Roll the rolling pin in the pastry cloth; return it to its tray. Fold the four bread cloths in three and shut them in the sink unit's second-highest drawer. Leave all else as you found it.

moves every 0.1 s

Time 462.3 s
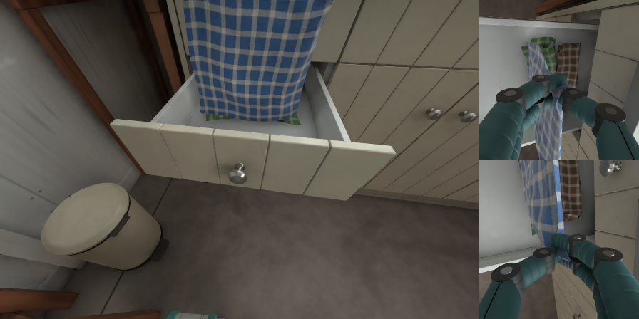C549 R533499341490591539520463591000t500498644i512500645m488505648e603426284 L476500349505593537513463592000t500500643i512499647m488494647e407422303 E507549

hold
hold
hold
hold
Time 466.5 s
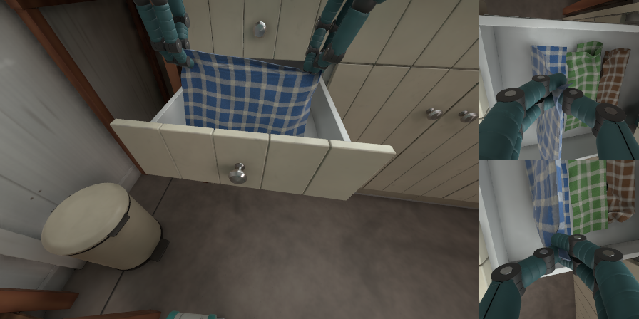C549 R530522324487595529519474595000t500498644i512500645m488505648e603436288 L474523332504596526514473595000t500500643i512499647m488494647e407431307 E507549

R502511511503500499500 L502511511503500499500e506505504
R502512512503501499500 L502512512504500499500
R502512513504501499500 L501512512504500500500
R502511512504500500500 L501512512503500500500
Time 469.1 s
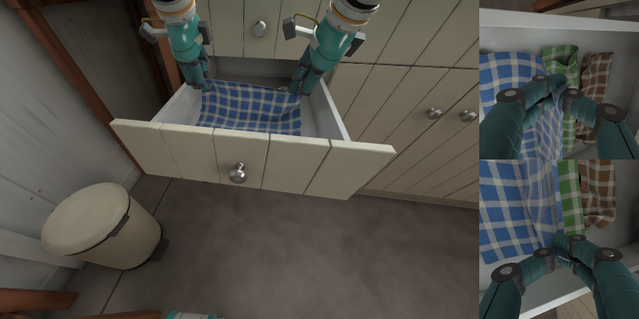C549 R533542345490589544520458589000t500498644i512500645m488505648e597450294 L477543352506591542513458590000t500500643i512499647m488494647e415445313 E507549

R500508498501501500500 L499508498
R499509493502501500500 L498510493502500500500
R498510490502500500500 L499510491503500500500
R499511489502500499500 L499510489
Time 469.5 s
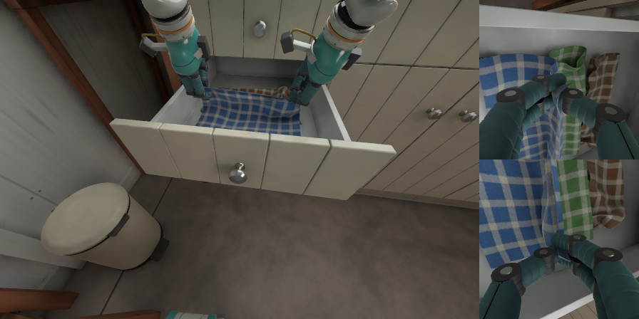C549 R533546342491588546521456587000t500498644i512500645m488505648e598454294 L476547349507589544513455588000t500500643i512499647m488494647e415448313 E507549

R499510489503501499500e500508500 L498510489502500499500
R498510489e499509500 L498511489502500500500
R498510490502500500500e499510500 L498510490502500500500
R499510490502500500500 L498510490502501500500
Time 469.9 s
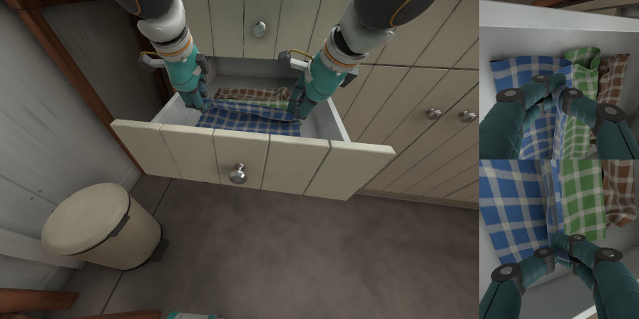C549 R532551337491586550521453586000t500498644i512500645m488505648e597459294 L475552345507588547513452587000t500500643i512499647m488495647e414453313 E507549

R499509490502501499500 L498509490503501499500
R499509490503501499500 L498509490503500499500
R499509490 L498509490e501508500
R499509490502500500500 L499509490502500500500e503506501
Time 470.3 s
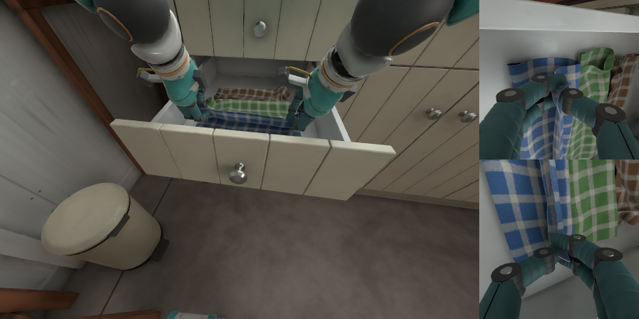C549 R532555333493585553521450584000t500498644i512500645m488505648e598464293 L475555340508586550513449585000t500500643i512499647m488495647e413457313 E507549

R499508491502500500500 L499508491503500500500e501509500
R499507492502501500500 L498506493
R499504495 L499504495501500500500
hold
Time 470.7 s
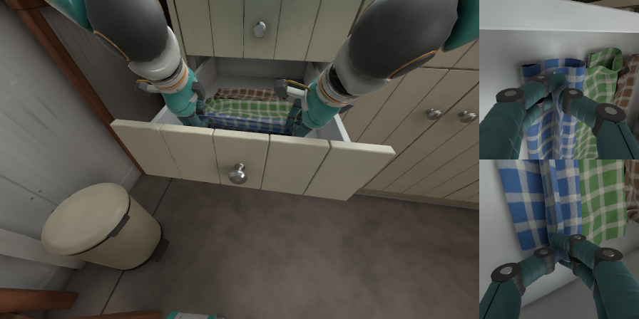C549 R531557331493583555522448582000t500498644i512500645m488505648e597467293 L474558337508585552513447584000t500500643i512499647m488495647e413460313 E507549

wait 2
Rt500526482i500481488m500475485 Lt500476483i500522486m500523486
R500500499499500500500t500510492i500495495m500489492 L499500500499500500500t500492493i500508493m500510493
R500500499498499500500t500491500i500511501m500506498 L499499499498500500500t500511501i500490499m500494499
R500499499498499500500t500484502i500517502m500512499 L500499499498500500500t500518503i500484500m500489500
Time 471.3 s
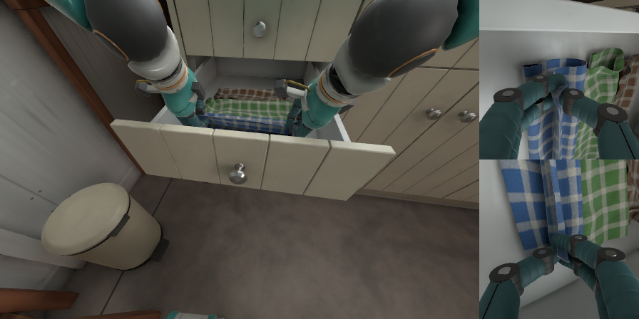C549 R531557330493584553521449583000t500497643i512501644m488506647e597467293 L474558337508586551513448585000t500500642i512498645m488493646e413460313 E507549

R501499500498500500500t500482503i500519503m500513500 L500499499498500501500t500521504i500482501m500488500
R500499499498500500500t500485502i500515502 L500499500498500501500t500517503i500487501m500491501
R500498499498499500500t500495500i500505500m500504500 L500499500498500500500t500505501i500495501m500497501
R500498499498499501500t500501500i500499500m500500501 L500499500498500500500t500499500i500500501
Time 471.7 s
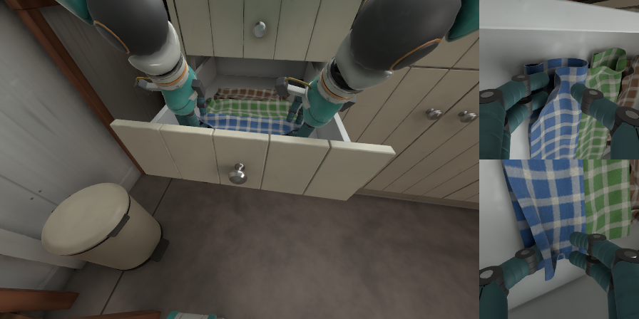C549 R531557330492586551521452585022t500479646i512519647m488518646e598466293 L474558337507587549513451586023t500521646i512481647m488482647e413459313 E507549

R500499500498500501500i500498500m500499500 L500499499498500500500i500502500m500501500
R499500500 L500499499498500500500
R499500500499499500500
hold
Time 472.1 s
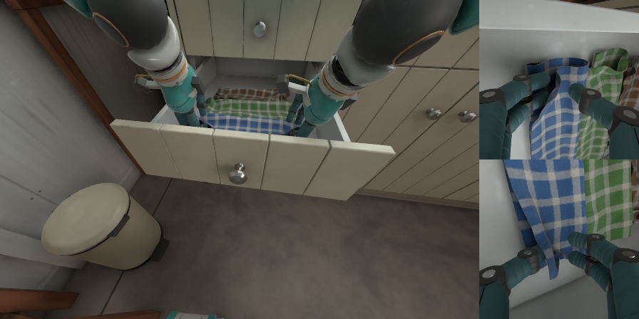C549 R531557330491587549521454586018t500482646i512517647m488517647e598465293 L474557337507588546513453587019t500519646i512482647m488483647e413458313 E507549

hold
hold
R500499498498500500500 L500500499498500501500
R500498496496500500500 L500499497496500501500
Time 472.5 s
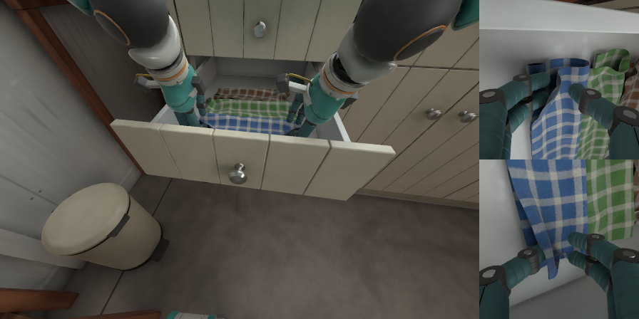C549 R531556329491588547520455587018t500482646i512517647m488517647e598464293 L474557336507589545513455588019t500519646i512483647m488483647e413458313 E507549

R499498494492499501500 L499497494493500502500
R499497492489499501500e497485503 L498496492490499502500
R499495491489499501500e497483503 L498496491488499502500
R498494490489498502500 L499495490488500502500
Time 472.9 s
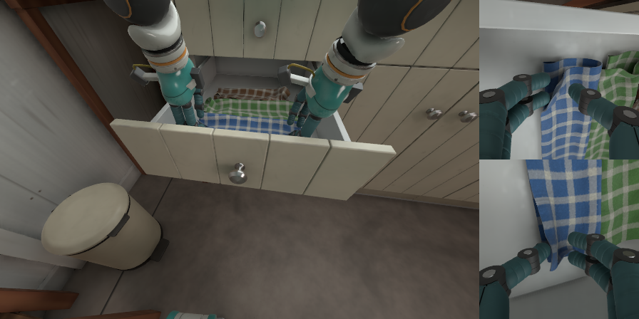C549 R530555325489594533519469593018t500482646i512517647m488517647e597459294 L474556332504595531513469594019t500519646i512483647m488483647e414453313 E507549

R499490492490498502500 L499491491490500502500
R500486494492499501500 L499485493492500501500e501481499
R499478496495499501500 L500478496
R499472498 L500472499498500500500
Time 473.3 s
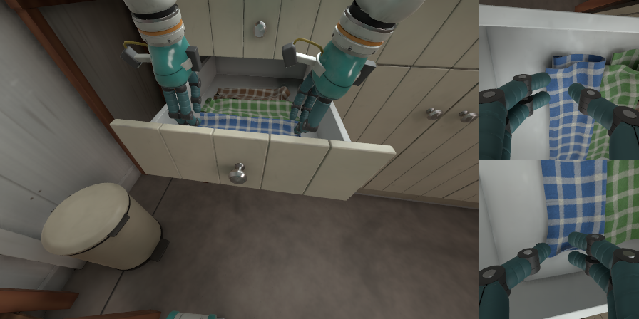C549 R530547322486596523518479596018t500482646i512517647m488517647e598452293 L473548329503598521514478597019t500519646i512483647m488483647e414446313 E507549

R500469500 L500469500
R500468501e503476495 L500468500
R500468501 L500469500
R500470500 L500470501
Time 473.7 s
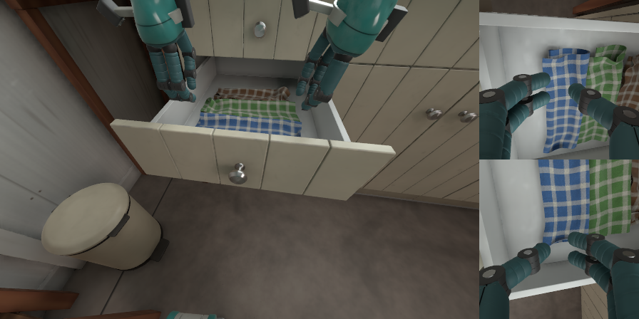C549 R530533322486596523518479596018t500482646i512517647m488517647e601442291 L473534329503598521514479597019t500519646i512483647m488483647e410437310 E507549

R500477500 L500476500e497484494
R500484501 L499484500
R500492501 L500493500
hold
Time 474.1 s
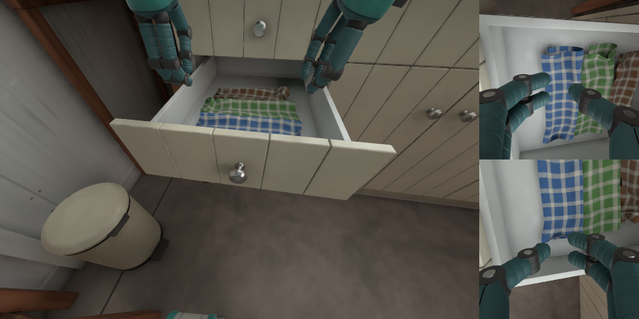C549 R530527322486596523518479596018t500482646i512517647m488517647e602437289 L473528329503598521514479597019t500519646i512483647m488483647e409432308 E507549

L500500500
hold
R501499500t500496500i500504500m500504500 L500498500t500504500i500496500m500496500
R503492500t500493500i500507500m500507500 L503492503503500500500t500512500i500488500m500488500
R505484500i500506500 L506484505505500500500t500516500i500484500m500484500
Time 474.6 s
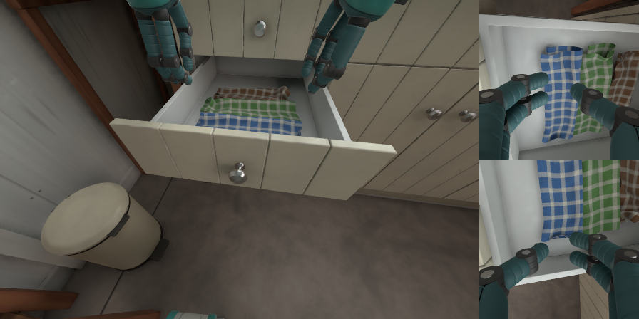C549 R531525322486596523518479596024t500479646i512520647m488520647e602436288 L474526330503597522514477596027t500523646i512479647m488479647e409431308 E507549

R511473500500499501500e513482485 L509474507508500499500
R516464501500499503500 L511467511511500498500
R523462500500499506500 L513467513512500498500
R529466499499498509500 L513472513511500498500
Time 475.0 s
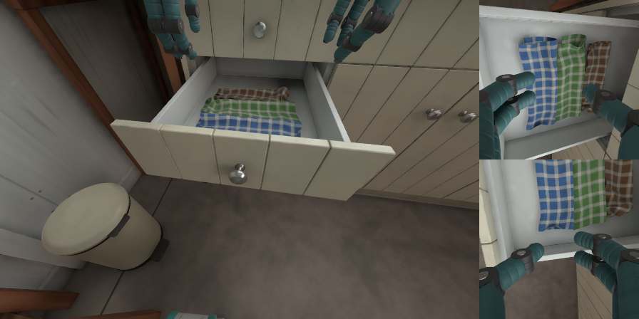C549 R537512322481596523517480596032t500475646i512524647m488524647e611430278 L478514335505593536513463592051t500535646i512466647m488467647e410426306 E507549

R533467499499498511500 L514474513511500499500e507486498
R534468499499499512500 L513475514511500499500
R534468499499499513500 L513476514510500499500
R532470499499498512500 L512478513510500498500
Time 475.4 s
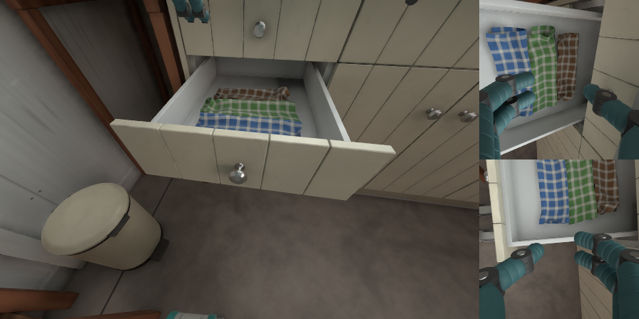C549 R552497322464591521518485597032t500475646i512524647m488524647e626430259 L484502341507586551513449585052t500535646i512466647m488466647e413421305 E507549

R525476499499498509500 L509483510508500498500
R517484499499499506500 L506489507505500499500
R508492500 L503494504503500500500
hold
